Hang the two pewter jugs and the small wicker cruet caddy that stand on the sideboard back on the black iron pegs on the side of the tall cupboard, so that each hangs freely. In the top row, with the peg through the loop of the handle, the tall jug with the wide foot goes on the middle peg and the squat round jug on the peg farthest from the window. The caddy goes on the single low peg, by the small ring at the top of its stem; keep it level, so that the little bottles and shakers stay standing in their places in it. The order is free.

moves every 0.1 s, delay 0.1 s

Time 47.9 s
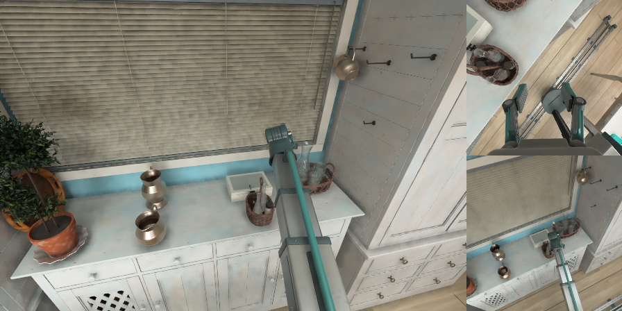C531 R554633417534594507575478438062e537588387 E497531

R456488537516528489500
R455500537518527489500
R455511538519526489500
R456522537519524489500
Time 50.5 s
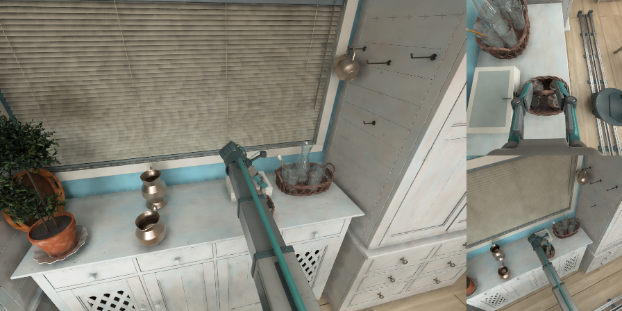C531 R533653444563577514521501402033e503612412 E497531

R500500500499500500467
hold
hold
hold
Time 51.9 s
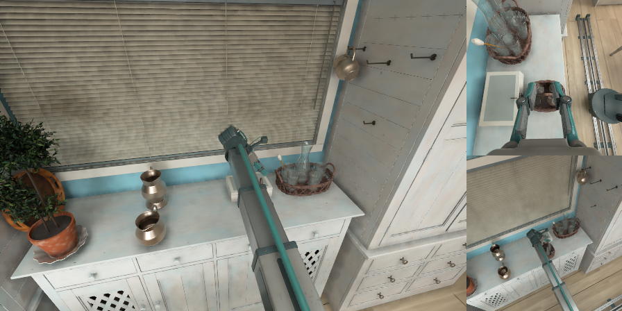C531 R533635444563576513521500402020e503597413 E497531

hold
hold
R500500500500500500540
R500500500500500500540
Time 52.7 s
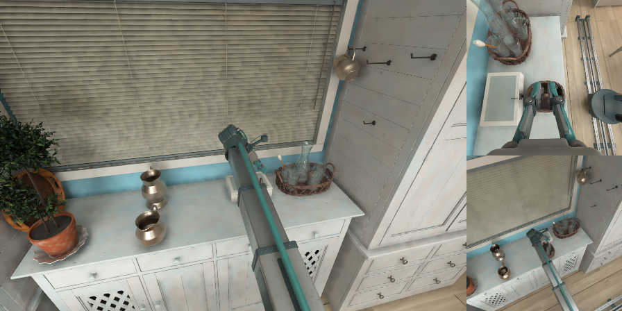C531 R533635444563576513521500402025e503597413 E497531

R500500500500500500530
hold
hold
R500506500
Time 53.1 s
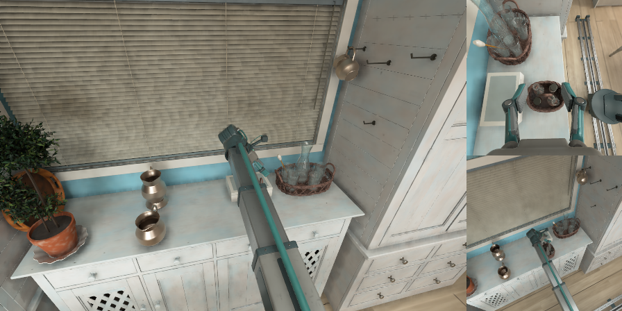C531 R533635444563576513521500402062e503597413 E497531

R500516500
R499529500
R499537500500500500486
R499539500
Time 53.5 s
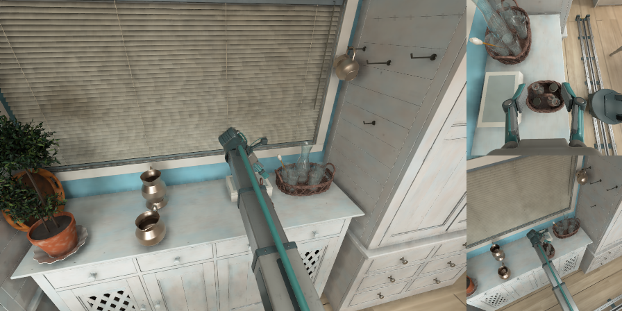C531 R533639444563576513521500402062e503601413 E497531

R499536499
R499526499500500501500
R499515499
hold
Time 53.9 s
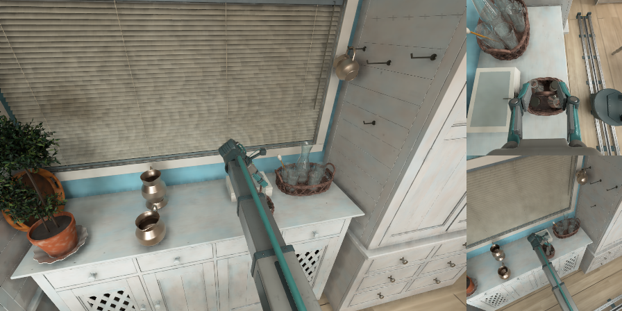C531 R533651444563576513521499402048e503611412 E497531

R500501500500500500460
R500500500500500500460
R500500500500500500460
R500500501500500500467
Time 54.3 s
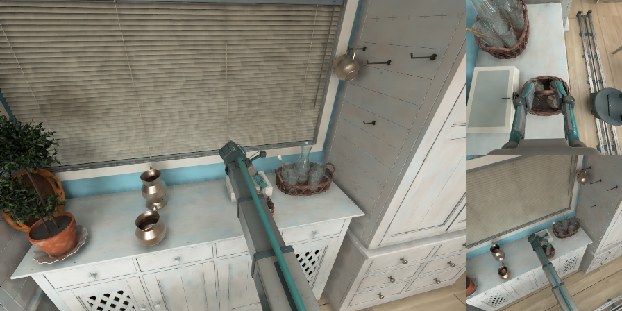C531 R533653444563577513521500402033e503612412 E497531

R500500501
hold
hold
R500491501
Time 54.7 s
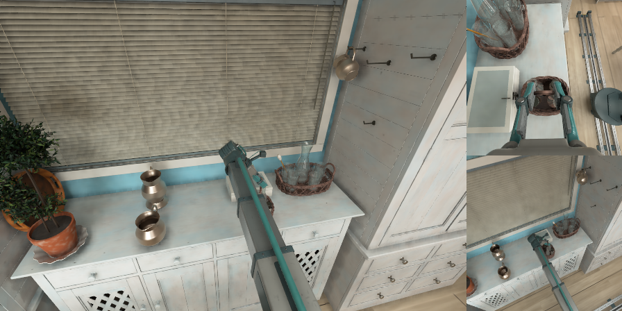C531 R533653444563577513521500402033e503612412 E497531

R500481501501500500500
R500466500
R500457499
R500456499
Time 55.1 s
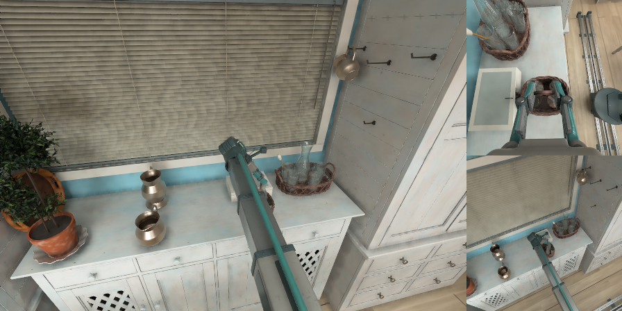C531 R533644444563577513521500402033e503605412 E497531

R500464500
R500478500
R500489500
hold
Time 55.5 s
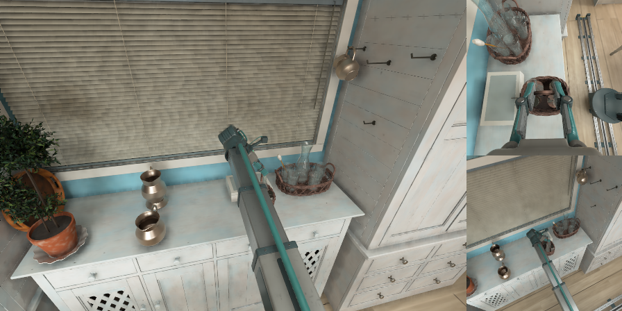C531 R533636444563577514521500402033e503597413 E497531

hold
hold
R507495497
R515492494
R528485491
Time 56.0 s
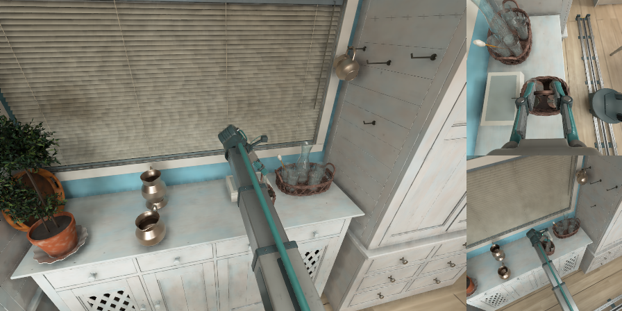C531 R533635444563577514521500402033e503597412 E497531

R539480490
R549474491
R554470493
R557466497
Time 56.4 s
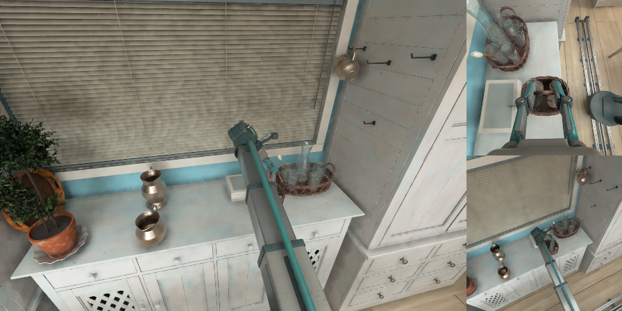C531 R547629441563577513521500402033e517590409 E497531

R557464502
R557462508
R556463513
R555464519
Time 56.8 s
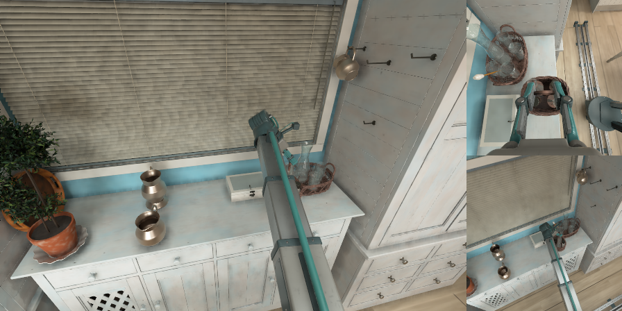C531 R564619441563577513521500402033e530582410 E497531

R554467524
R553469530
R553472533
R553475535
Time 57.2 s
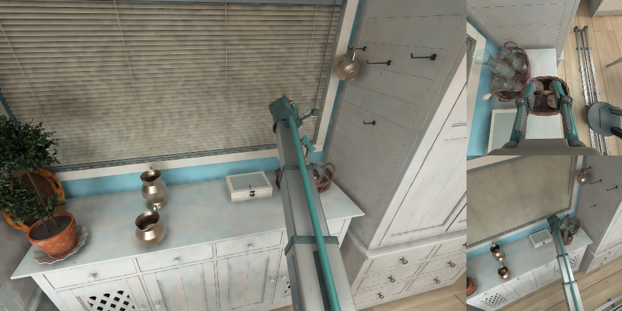C531 R584606450563577513521500402033e550570420 E497531

R553477535
R554480535500500500500
R555483535
R557487534
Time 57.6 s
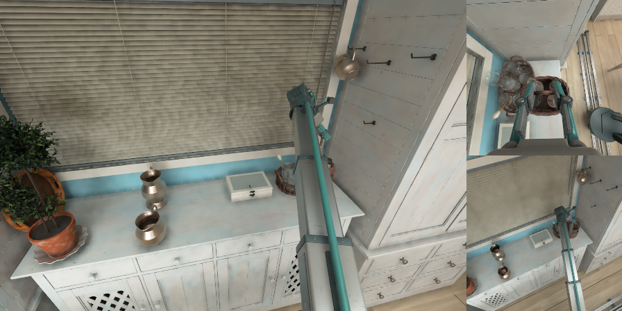C531 R600600460563577513521500402033e562565429 E497531

R558490534
R559494531
R560496528
R558498522
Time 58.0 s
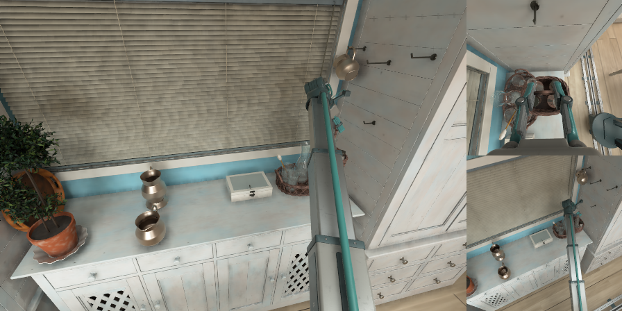C531 R622597473562577513521500402033e584561443 E497531

R552498517
R541498512
R529498507
R516498504
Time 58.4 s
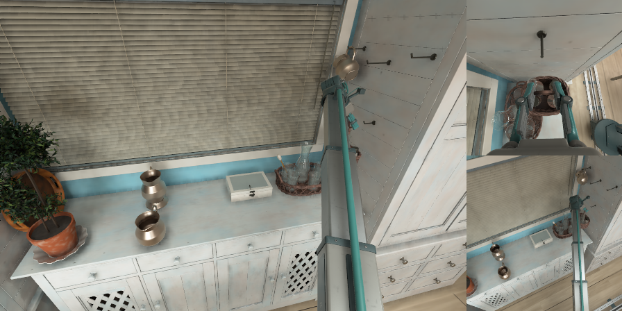C531 R639597478563577513520500402033e598561448 E497531

R507498501
hold
hold
hold
